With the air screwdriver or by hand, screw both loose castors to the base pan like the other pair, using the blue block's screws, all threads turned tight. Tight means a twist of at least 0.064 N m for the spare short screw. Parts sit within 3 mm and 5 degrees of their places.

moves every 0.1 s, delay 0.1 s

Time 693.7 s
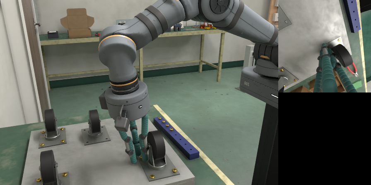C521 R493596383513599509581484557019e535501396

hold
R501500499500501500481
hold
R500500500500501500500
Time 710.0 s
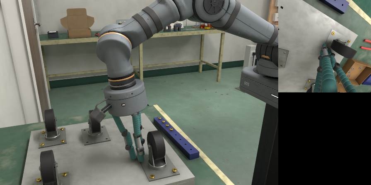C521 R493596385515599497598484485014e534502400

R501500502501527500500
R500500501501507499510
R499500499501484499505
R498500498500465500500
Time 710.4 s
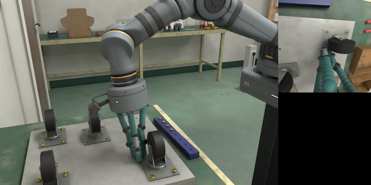C521 R493596386514599493588484454016e536501403

R499500495500454500500
R500500495500450500500e498503488
R502500495500448500500e503502486
R502500496500452500500
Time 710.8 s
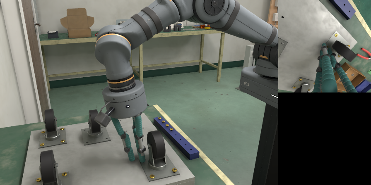C521 R492596384515599504596484525019e534502399

R502500498500470500500
R500500500500491500481
hold
R500500500
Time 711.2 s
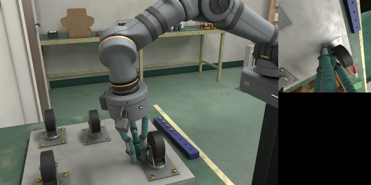C521 R493596383513599509581484557016e535501395

R500501500499502500500
hold
R500500500500502500500
R500500500500505500500
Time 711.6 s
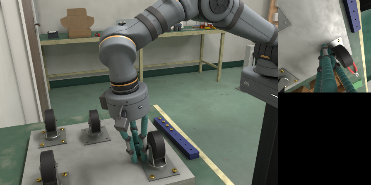C521 R493596384513599508582485556014e535501396

R499500502500521500500
R499500503500538500500
R499500504500546500500
R500500504501548500500
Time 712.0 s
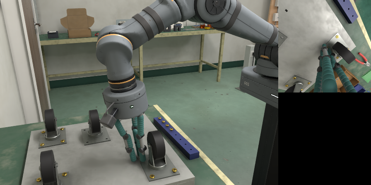C521 R493596384515599502597485520014e534502398

R500500504501547500500
R501500504501544500500
R501500502501527500500
R500500501501509499510
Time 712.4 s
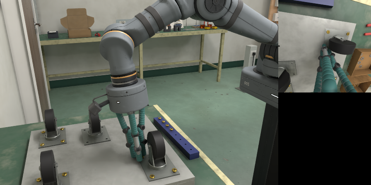C521 R493596386513599492589485456014e536501402

R500500500501501499505
R500500500500500500500
hold
hold
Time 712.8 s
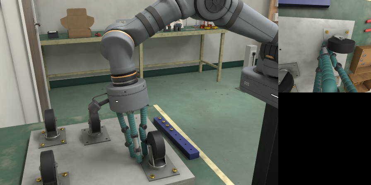C521 R493596386514599492587484453024e536501403

hold
hold
hold
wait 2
R499500498500480500500
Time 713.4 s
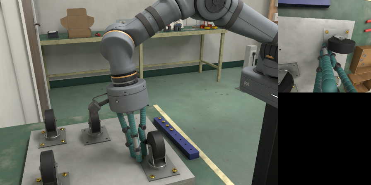C521 R493596386514599492587484453019e536501403

R498500497500459500500
R498500496500451500500
R500500496500451500500
R502500496500451500500
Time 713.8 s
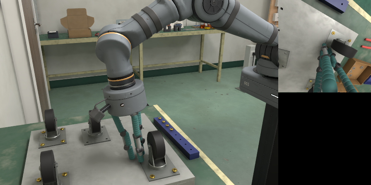C521 R492596385516599500599484500019e534502400

R502500496500455500500e505499489
R501500498500473500500e505500493
R501500499500491500481
R500500501500500500500
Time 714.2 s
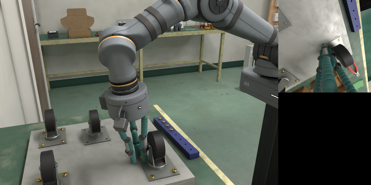C521 R493596383513599509581484556019e535501396

hold
R500501500500502500500
R500500500500502500500
R500500500500502500500
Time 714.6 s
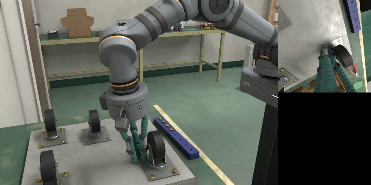C521 R493596384513599509581484556015e535501396

R500500500500505500500
R499500502500521500500
R499500503500538500500
R499500504500546500500
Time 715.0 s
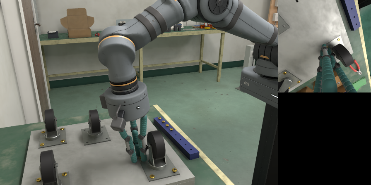C521 R493596384514599507589484544014e535502397

R500500504500547500500
R500500504501547500500
R501500504501544500500
R501500502501528500500
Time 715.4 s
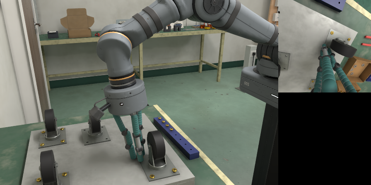C521 R493596386515599495596484476014e535501402

R500500501501507500510
R499500499501483500505
R498500497501465500500
R499500496500455499500
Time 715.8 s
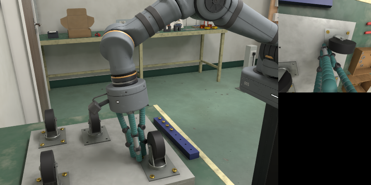C521 R493596386514599494592485463021e536501402

R500500496500450499500
R501500496500448500500e502501487
R503500495499451500500
R503500497500470500500
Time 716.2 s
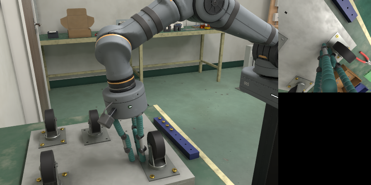C521 R492596384515599506593484534019e534502397

R500500500500491500481
hold
R500500500500502500500
R500500500500502500500
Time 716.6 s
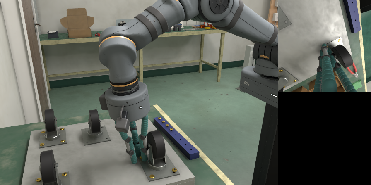C521 R493596384513599509580484557016e535501396

R500500500500502500500
hold
R499500500500505500500
R499500501500521500500
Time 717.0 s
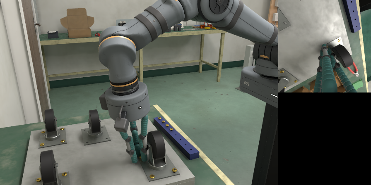C521 R493596384513599509582484555014e535501396

R498500503500538500500
R499500504500546501500
R499500504500548501500
R500500504501547500500
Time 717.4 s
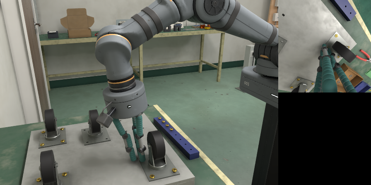C521 R493596385516599501598484511014e534502399

R501500504501544499500
R501500502501527500500
R500500501501509500510
R500500500501502500505
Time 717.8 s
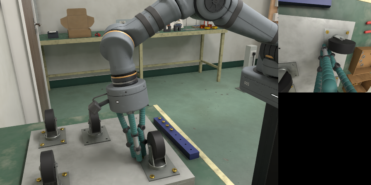C521 R493596386513599492588485455014e537501403

hold
hold
R500500500500499499500
hold
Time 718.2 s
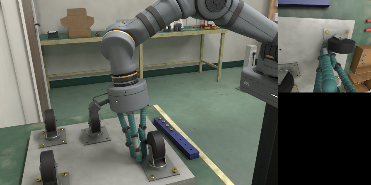C521 R493596386513599493587485453019e537501403

hold
hold
R499500498500480501500
R498500497500459501500e496505491
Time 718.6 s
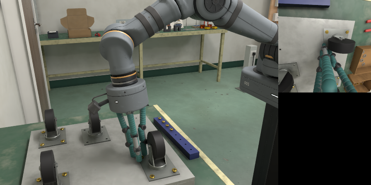C521 R493596386514599493587484453019e536501403

R499500496500451500500
R500500496500451500500
R501500496500451500500
R502500497500455500500
